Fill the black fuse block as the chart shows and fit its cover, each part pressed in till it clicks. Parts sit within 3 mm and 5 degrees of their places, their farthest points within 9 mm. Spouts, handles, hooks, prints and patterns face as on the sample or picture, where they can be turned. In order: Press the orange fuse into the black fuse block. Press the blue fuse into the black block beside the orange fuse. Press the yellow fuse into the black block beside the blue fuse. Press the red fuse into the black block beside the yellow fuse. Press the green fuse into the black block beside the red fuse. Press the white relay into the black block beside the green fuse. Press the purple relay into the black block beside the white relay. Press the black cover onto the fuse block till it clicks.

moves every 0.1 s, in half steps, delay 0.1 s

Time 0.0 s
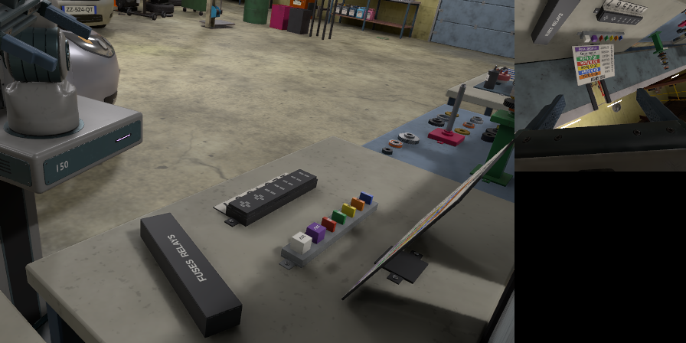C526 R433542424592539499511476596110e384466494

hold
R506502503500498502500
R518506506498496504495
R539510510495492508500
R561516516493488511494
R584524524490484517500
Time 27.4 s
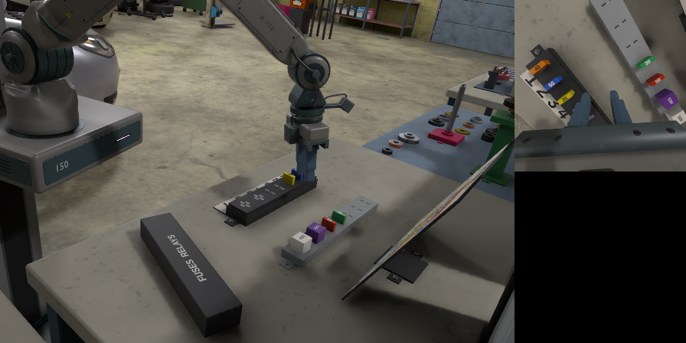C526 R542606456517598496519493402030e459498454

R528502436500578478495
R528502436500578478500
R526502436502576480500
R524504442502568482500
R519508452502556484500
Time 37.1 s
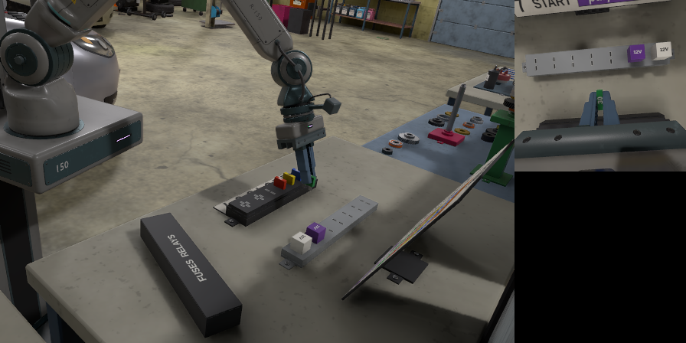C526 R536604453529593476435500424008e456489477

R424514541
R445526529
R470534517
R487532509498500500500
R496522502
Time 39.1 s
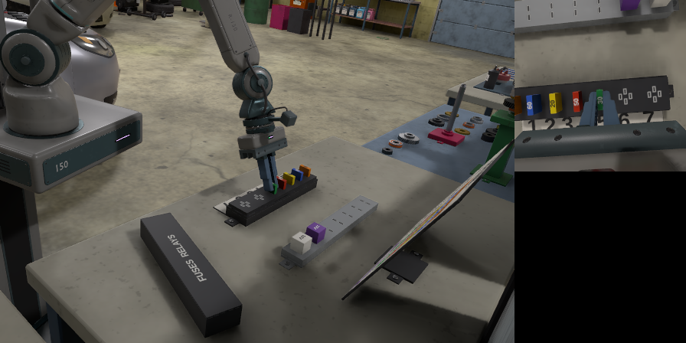C526 R523616460529593476436500424008e457490486

R500522498
hold
R500524498
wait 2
R500512498
R500504498
R500500498
R500498498500500500511
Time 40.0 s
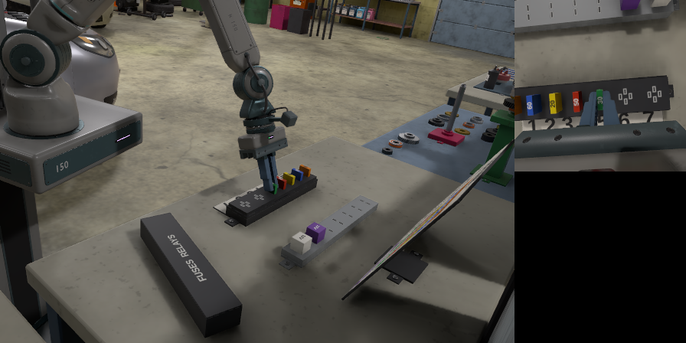C526 R523616460528593476436500424008e456490486

hold
hold
hold
R500496502
R500482500
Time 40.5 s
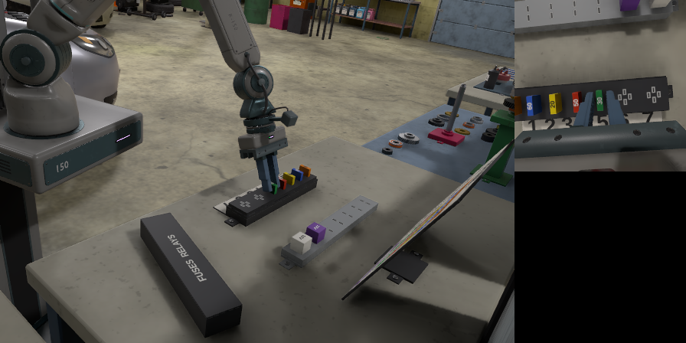C526 R523615460528593476436500424019e456489486

R500466498e479480484
R504450484e471474471
R509448467500500500506e472476461
R516466435
R523490408500500502507
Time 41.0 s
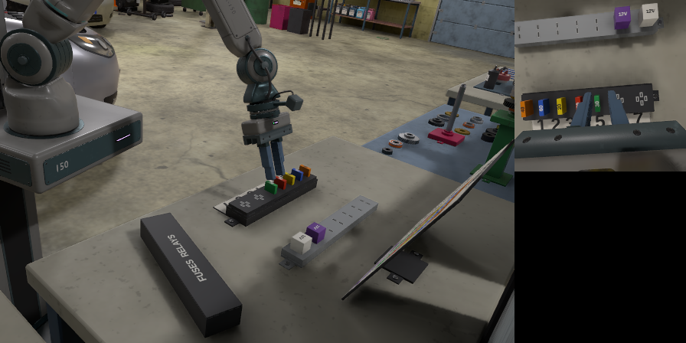C526 R525605453528593476436500423025e451485478

R529502392
R531504389502500500506
R529504386
R527506388
R523512406
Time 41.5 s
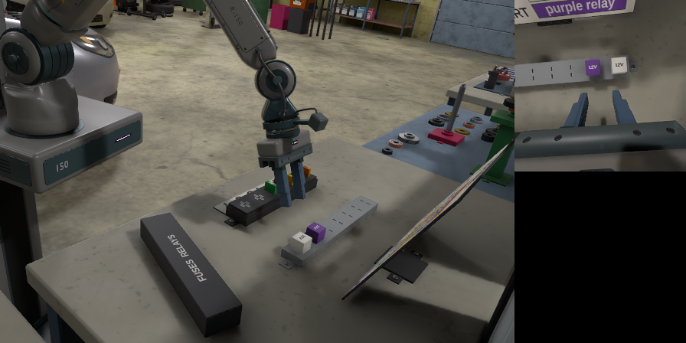C526 R533606424527593477435500424037e454492457

R519522430500500500500
R512536459
R506548479500500500503
R503546492
R500538498
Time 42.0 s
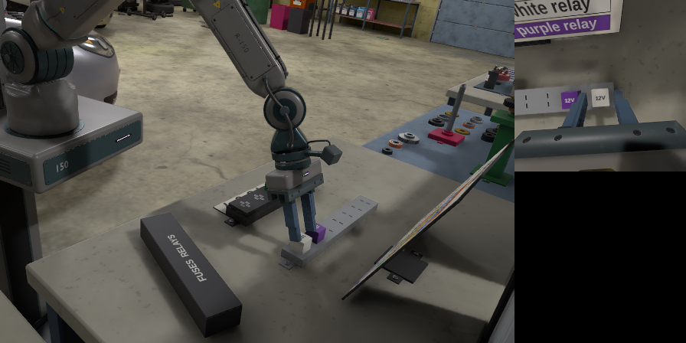C526 R536615413527594477436500424040e459500449

R500522502
hold
hold
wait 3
R500500500500500500460
hold
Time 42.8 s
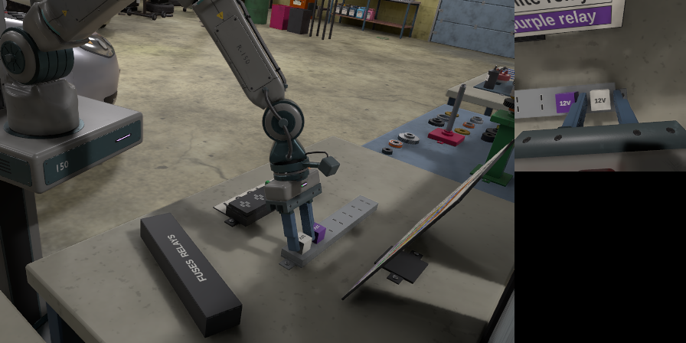C526 R536618413527593477436500424040e460502450

hold
hold
R500490500
R500474500
R498452504
R493430511
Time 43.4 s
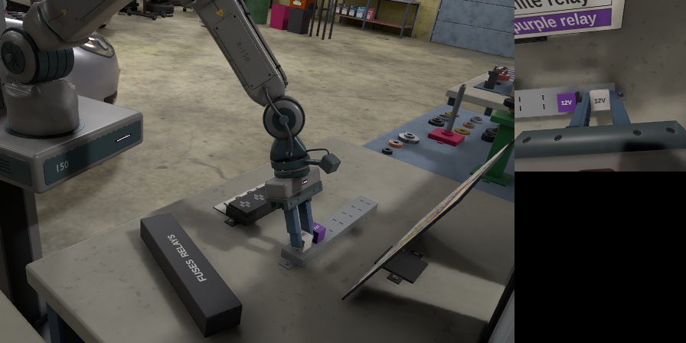C526 R536615413527593477436500424027e458499450

R483432530
R470456559
R459482584
R454496598
R450500604e477464568
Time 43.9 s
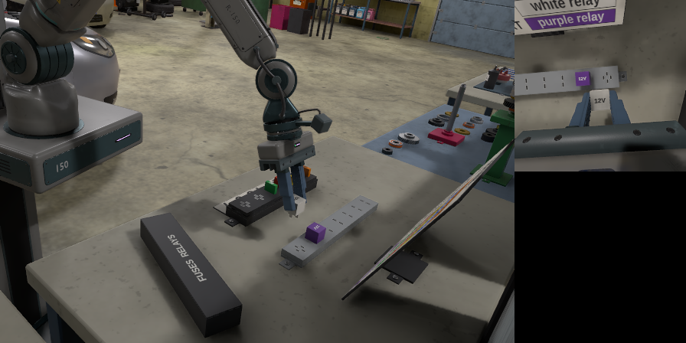C526 R529603427527593477436500423027e450487462

R450500604e475468568
R455506592e482476563
R465518573e495490554
R477530546e508502539
R490536523e520512524
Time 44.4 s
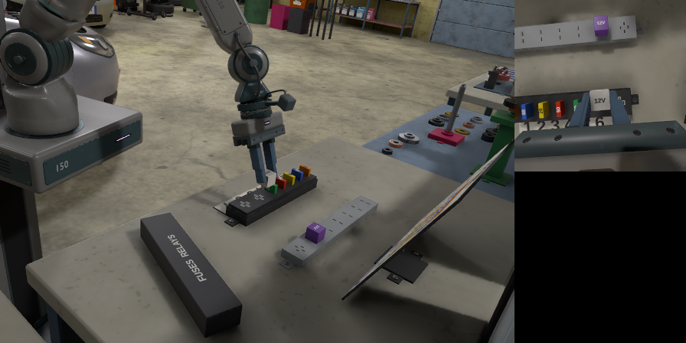C526 R518605451527593477436500424027e447482478

R495530508e519512512
Re510506505
hold
hold
R502504500
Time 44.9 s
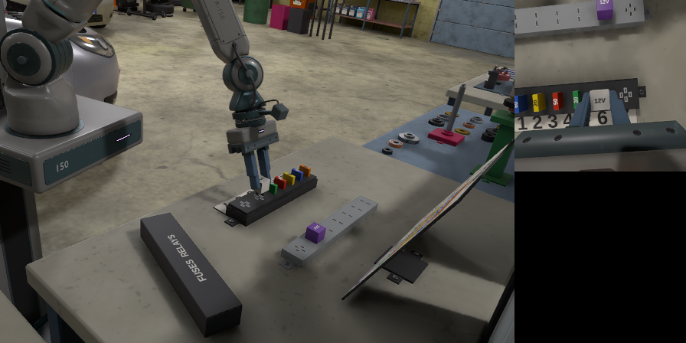C526 R516610452527593477436500424027e450484479

R502510500
R500516500
R500516500
R500516500
R500516500
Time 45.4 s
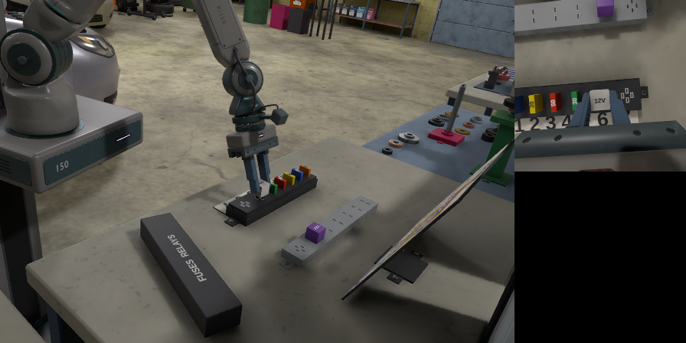C526 R517613452527593477436500423027e452486480

R500518500500500500500
R500520500
R500522500
R500524498
R500526498
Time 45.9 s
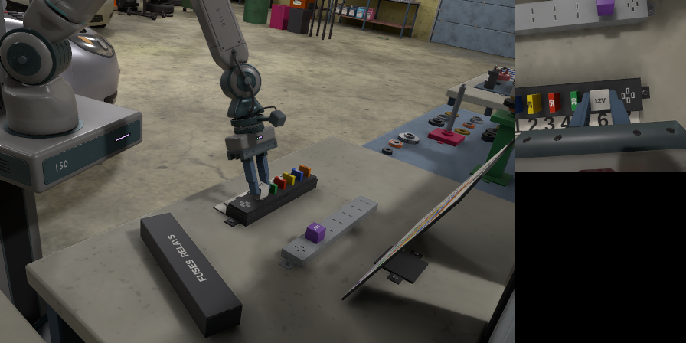C526 R517614453528593476436500423027e453486481

R500528498
R500530498
hold
R502528498
hold
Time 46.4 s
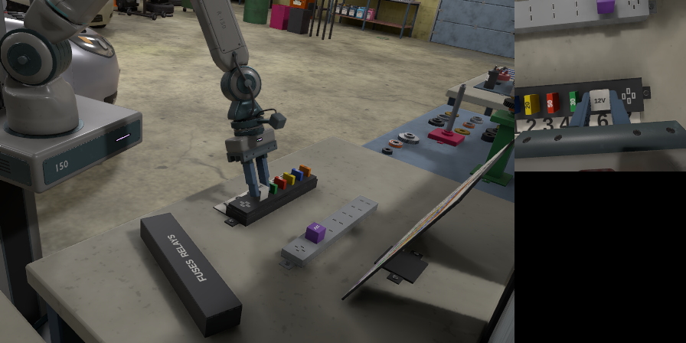C526 R517615453528593477436500423027e454487481

hold
R500512498
R500504498
R500500498
R500498498500500500510
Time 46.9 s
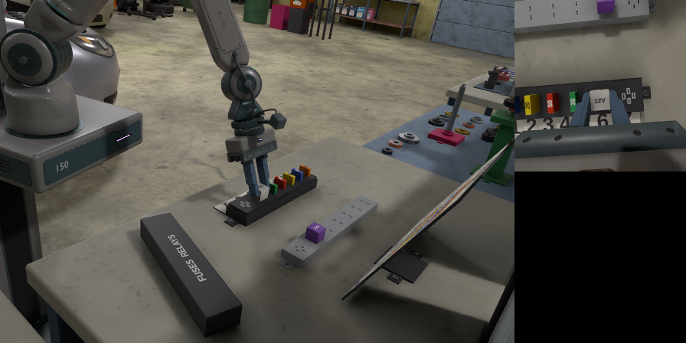C526 R517615453527593477436500423027e453487481

R500498500500500500508
R500498500
hold
R500498500
R500486500
R500470498
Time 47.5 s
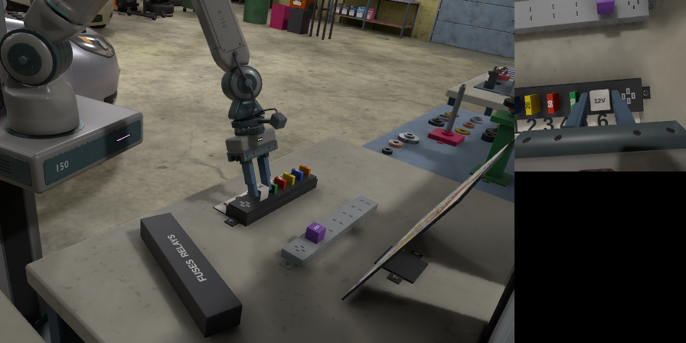C526 R517614452527593477436500423035e452486480

R507452493e470478479
R516448481e471480469
R534464461e492498459
R552488441500500500503e517520449
R565504428e534536441
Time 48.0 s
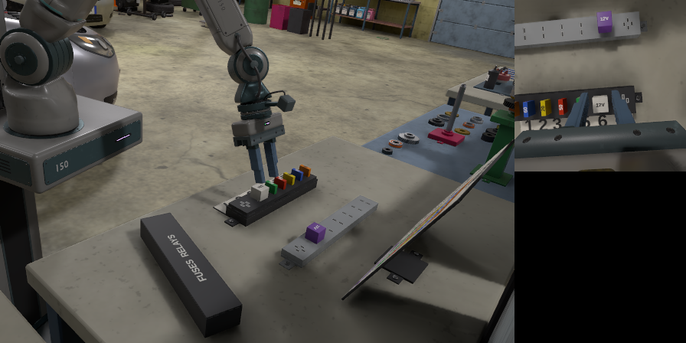C526 R522604447528593477436500423036e449484472

R570508423
R570508423500500500500
R568510426
R554518441500500500500
R538528458
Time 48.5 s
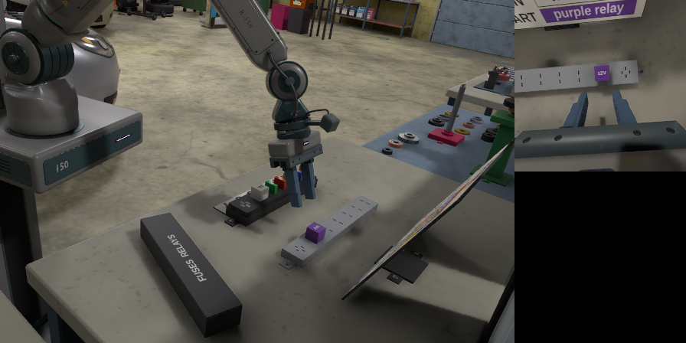C526 R540606427527594477436500424038e459496457

R520538478
R509546491
R504542498
R500534500
R500520500
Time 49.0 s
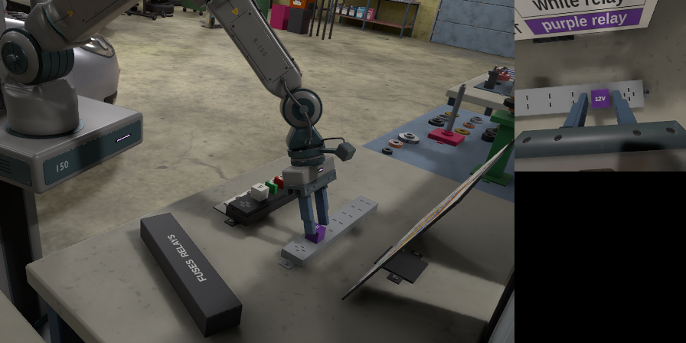C526 R544617423527594477436500423038e464504455

hold
hold
hold
R498500500500500500462
hold
hold
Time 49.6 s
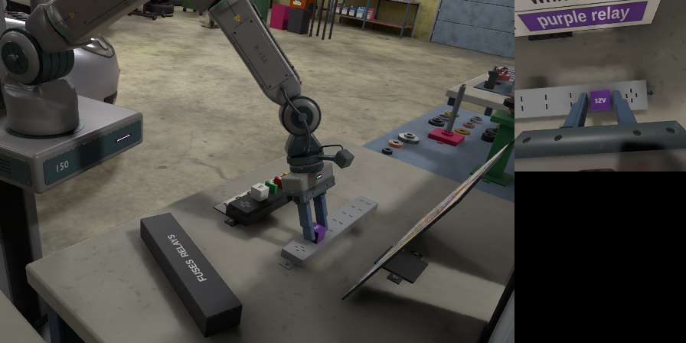C526 R544618423527593477436500423027e465504455

hold
R500490500
R500476500
R498454502
R491432505
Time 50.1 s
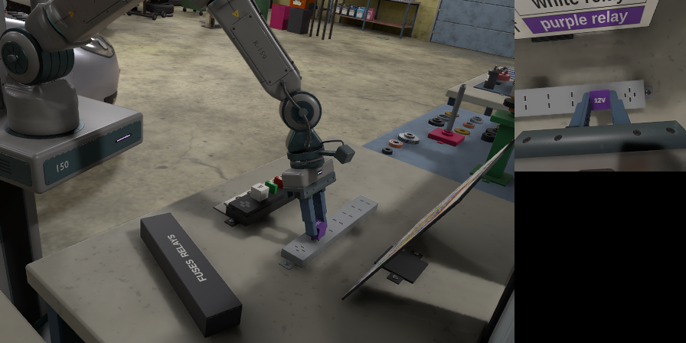C526 R544614423527593477436500423027e463502455

R474432516
R447454531
R425480545
R412494554
R408500557
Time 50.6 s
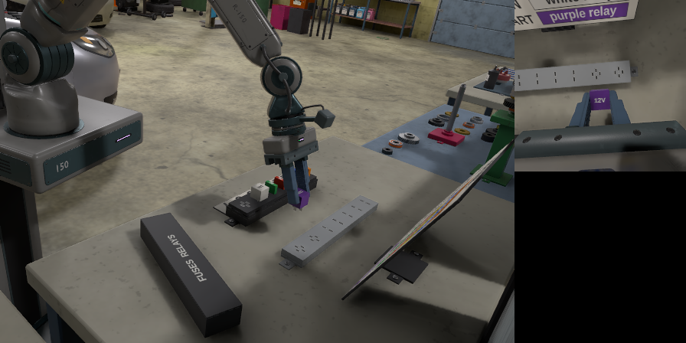C526 R532603430528593477436500423027e454490460

R408500557
R419508550
R436520538
R459530524
R479534512
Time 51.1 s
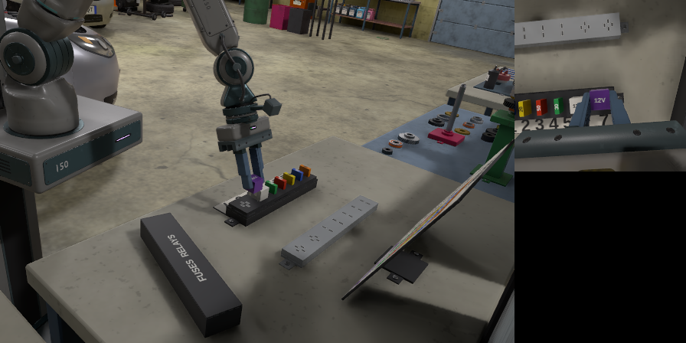C526 R510607443527593477436500423027e444481473

R492528503
R498514500
hold
hold
hold
R500504500498500500500
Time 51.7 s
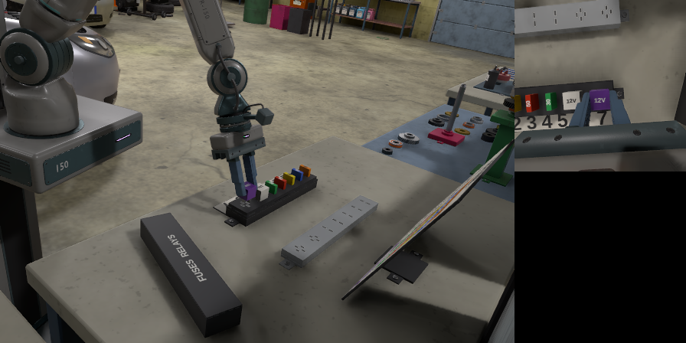C526 R509610444527593477436500423027e447482475

R500510500
R500516502
R502516500
R500516500
R500516500
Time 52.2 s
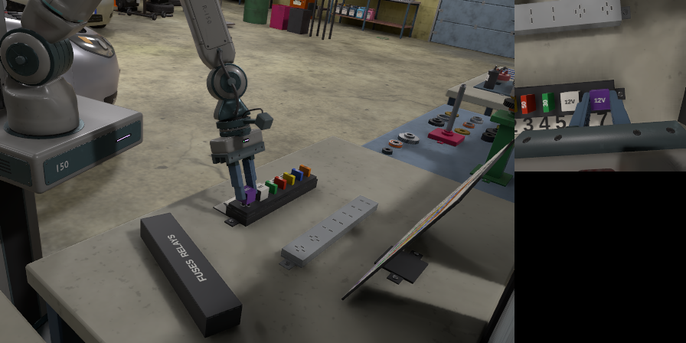C526 R509613444527593476436499423027e450484477

R500518498
R502518498
R502522498
R502524498
R502526498
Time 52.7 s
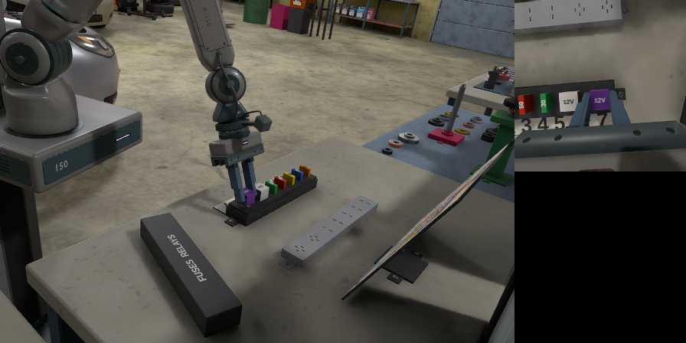C526 R509614444528593476436499423027e451485477

R502528498
R502530498
hold
R502524498
hold
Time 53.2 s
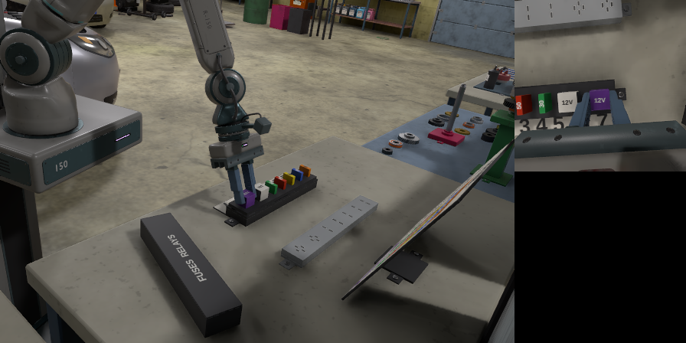C526 R509615444528593476436500423027e451485477

hold
R500514498
R500504498
R500500498
R502498498500502500510
R502498498500502500508
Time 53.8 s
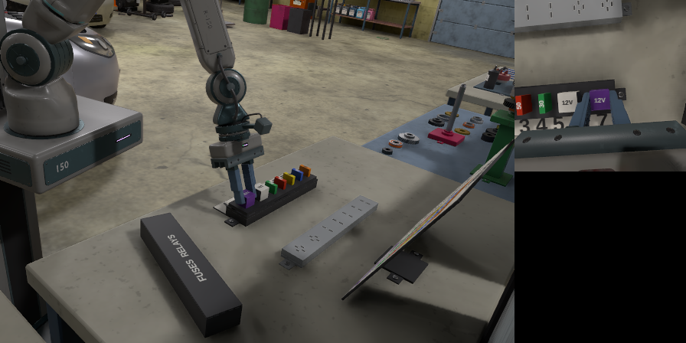C526 R509615444527593476435499424029e451485477

R502498500500500500500
hold
R498498500
R498486500
R498472498
R499452494e460472478
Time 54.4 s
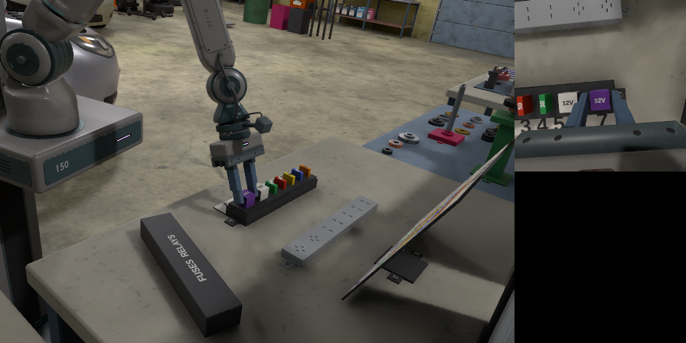C526 R509613444527593476435499424035e448483476

R493442485500502500513
R482452462500506500500
R470474441502512502530
R460494418502520502500
R455504403502524502508
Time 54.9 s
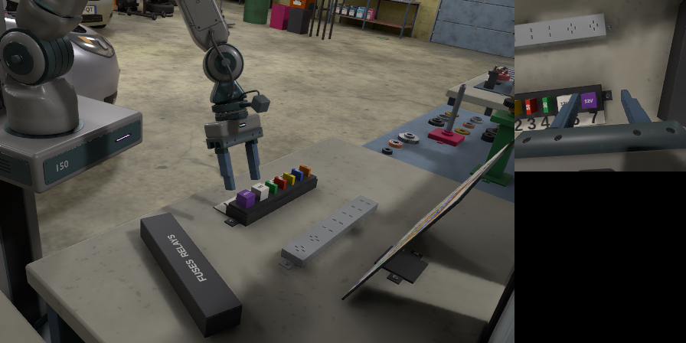C526 R505602434525594475431499428067e439478468

R452508399502522500500
R452510399502516500505
R452512399502514500500
R453516403500514502505
R458518413500512502500
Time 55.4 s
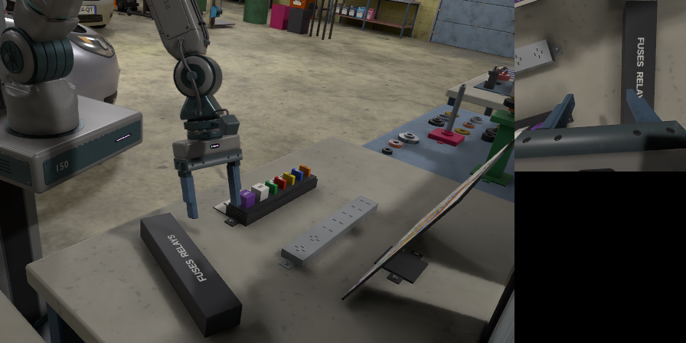C526 R492605408520594473419500441085e436480453

R465522428500510500500
R475518447500508500500
R483514466
R493508485500502500500
R498502496
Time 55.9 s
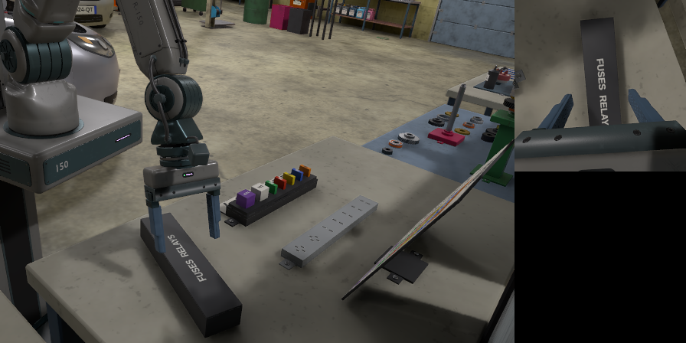C526 R485609393517594472416500446085e435483445

hold
hold
R500518500500500500493
R500538500500500500489
R502554500
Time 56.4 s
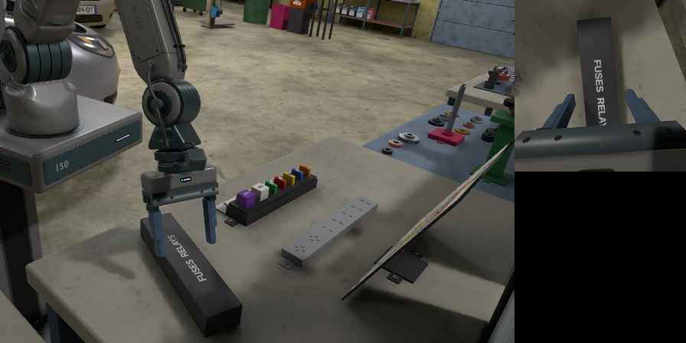C526 R485612393518594472415500447074e436484445

R502554500
R500540500
R500522500500500500460
R500508500500500500460
R500504500500500500490
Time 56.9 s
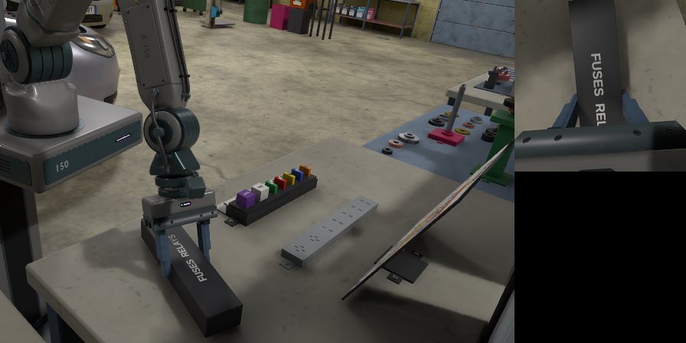C526 R485622393517594472415500447058e444490442

R498504500500500500490
R498500500500498500490
R498488500
R500468502500494500500
R505438509500478500500
R510418517500460500500
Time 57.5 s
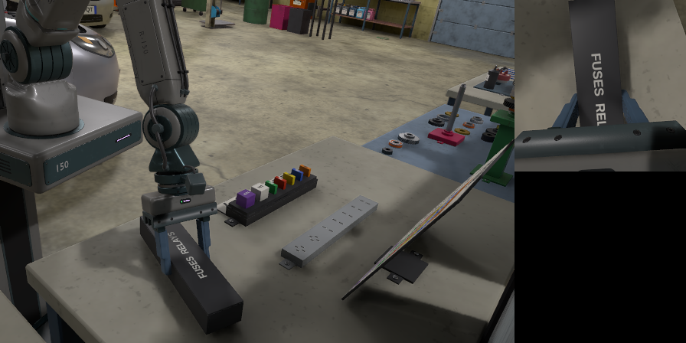C526 R485617393518594473418500443058e438486442

R523420536500450500500
R536436560500448500500e434474494
R550464581500446502500e464488496
R557484592500444500500e488498495
R561498598502442500500
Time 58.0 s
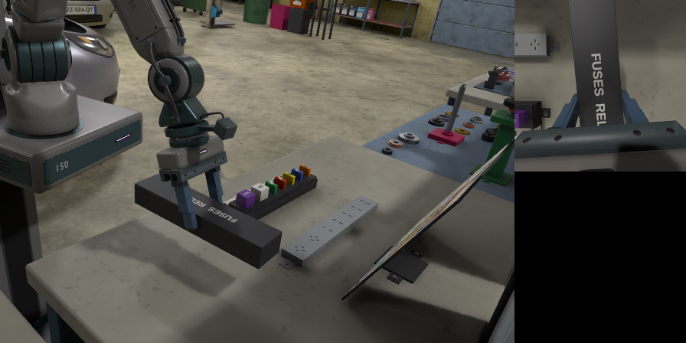C526 R494601408528594483451499413058e424480441

R559500598502442500500
R557500596500442500500
R553500592500442500500
R550500587502442500500
R546500581502440500500
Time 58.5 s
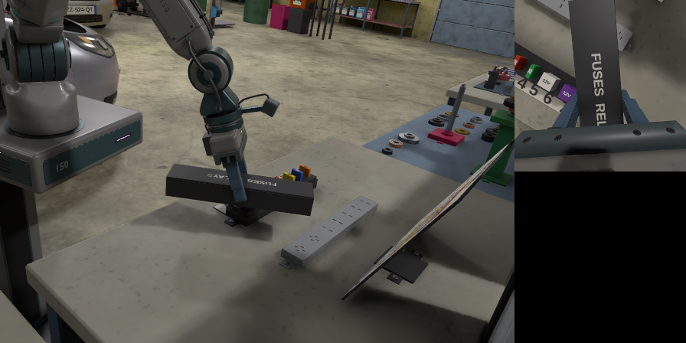C526 R509601433532595500503499400058e428484436

R544500579500438500500
R544500581500438500500
R542500581500438500500
R540500578500440500500
R537502570502446500500
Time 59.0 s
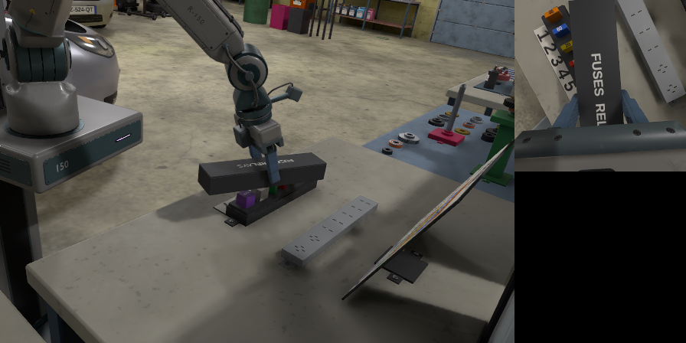C526 R520601454527595517556499417058e436495428

R532508559502454500500e540550478
R522524540500474500500e535540489
R514540523
R507542513500500498500
R502536502
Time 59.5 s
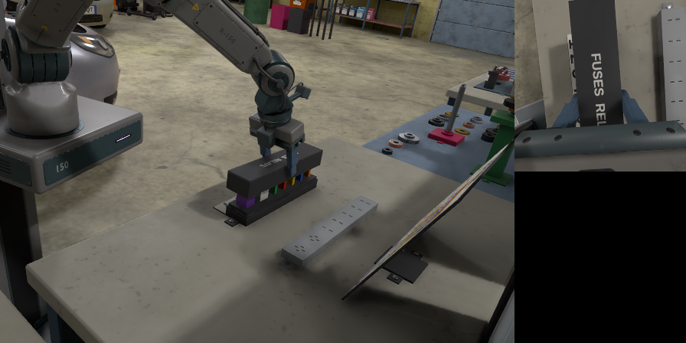C526 R527606466521595524576500435058e444503426

R498520498
R498508498
hold
hold
R502502502
R504504502
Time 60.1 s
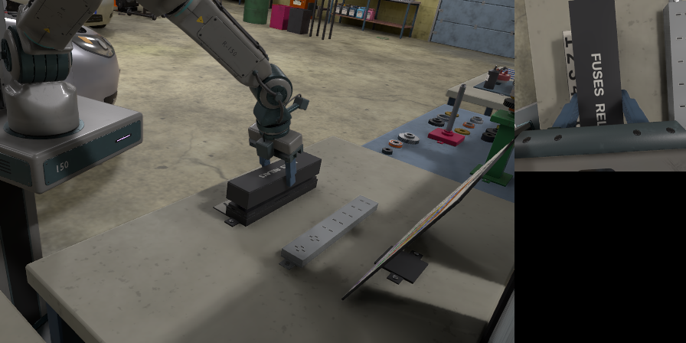C526 R527611466521595524576499435058e447505426

R504508502502500500500
R502510500
R500512500
R498514500
R498514500
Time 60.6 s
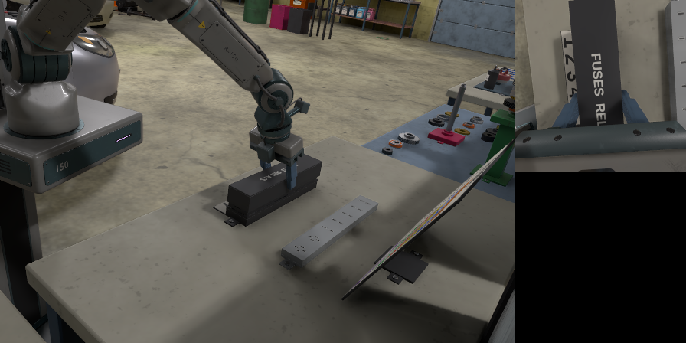C526 R528614466521594525576500435058e448507426

R500514500
R500512500500500498500
R500514500
R500516500
R500520500
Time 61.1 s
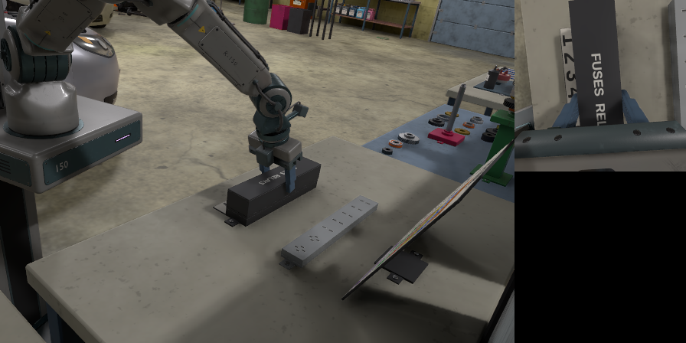C526 R527615466522594525576500435058e448508425

R502520500
R502522500
hold
hold
R502512500
R502504500
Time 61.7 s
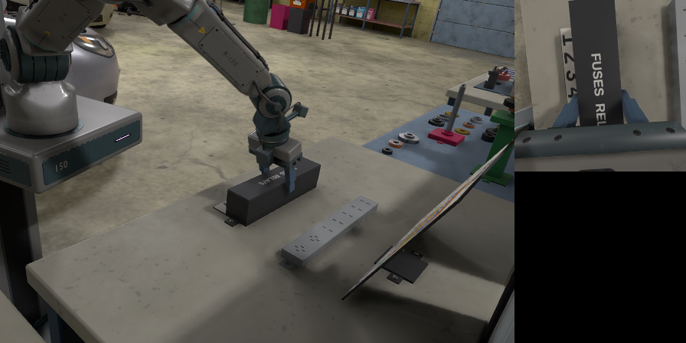C526 R527615466522594525576500435058e449508425

R502500500
R502498500498500500518
hold
hold
hold
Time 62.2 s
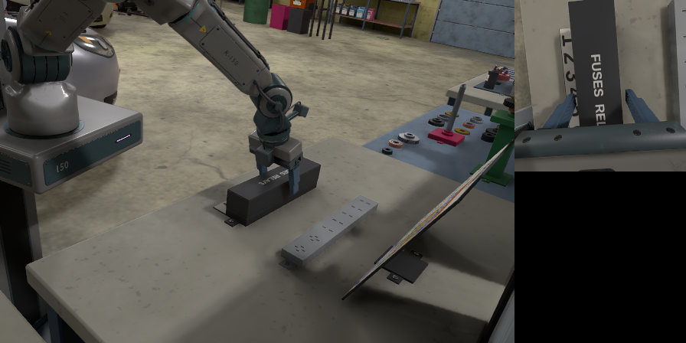C526 R528615466522594525576500435076e448508426

R500496500
R500480500
R498458500498500500505
R488430499490504497500
R474412499480506494509
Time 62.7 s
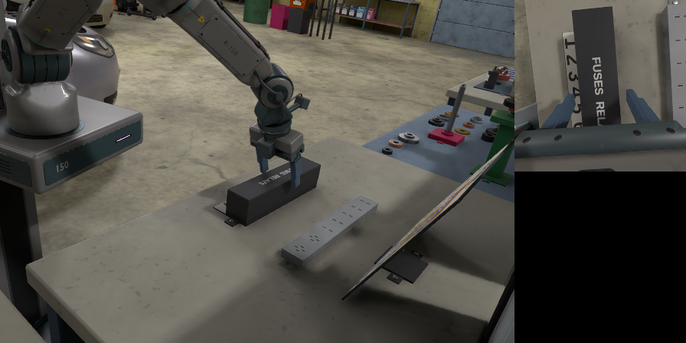C526 R527607466523595522576497435081e445501429

R447414503471508491500
R425432503467510491500
R430454501473508491500
R450470501482506494500e454450558
R476488500e478480524
